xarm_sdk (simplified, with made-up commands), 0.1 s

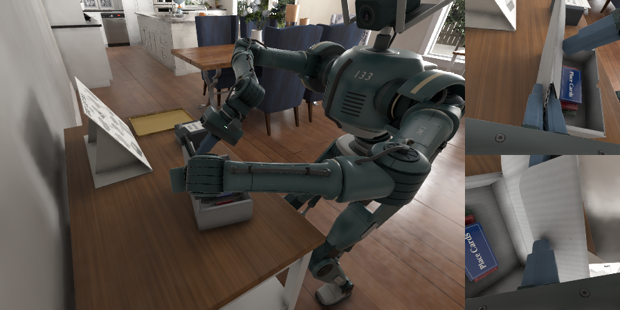R 580 40 187, 65 0 -76, 76 0 65, 0. L 613 131 182, 0 -79 -61, -100 0 0, 3. Base. Camera 668 599 551, -26 -79 -55, -95 30 2
right.set_servo_cartesian([580.4, 40.2, 186.5, 139.6, 0.0, 90.0])
right.set_gripper_position(0)
left.set_servo_cartesian([613.3, 131.3, 181.7, 179.7, -52.3, -89.5])
left.set_gripper_position(20)
base.move(0.0, 0.0, 0.0)

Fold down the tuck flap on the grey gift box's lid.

right.set_servo_cartesian([591.6, 39.7, 177.6, 140.0, 0.1, 90.0])
right.set_gripper_position(1)
left.set_servo_cartesian([612.9, 131.4, 181.8, 179.2, -52.1, -89.2])
left.set_gripper_position(4)
